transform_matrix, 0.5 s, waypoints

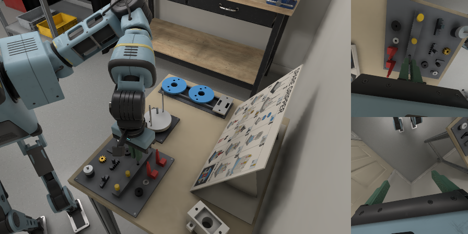R 429 -55 1186, 0 0 -100, 0 100 0, 110. L 371 423 925, 1 0 -100, -86 -51 0, 7. Base. Camera 784 299 1554, -58 35 -74, 50 87 3
right matrix: -1.000 0.001 0.000 0.429 0.001 1.000 0.001 -0.055 0.000 0.001 -1.000 1.186; gripper: 0.110
left matrix: 0.514 -0.858 0.006 0.371 -0.858 -0.514 0.000 0.423 0.003 -0.005 -1.000 0.925; gripper: 0.007
base: 0.000 0.000 0.000

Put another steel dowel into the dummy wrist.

left matrix: 0.875 -0.484 -0.003 0.272 -0.484 -0.875 -0.001 0.502 -0.002 0.003 -1.000 1.033; gripper: 0.000
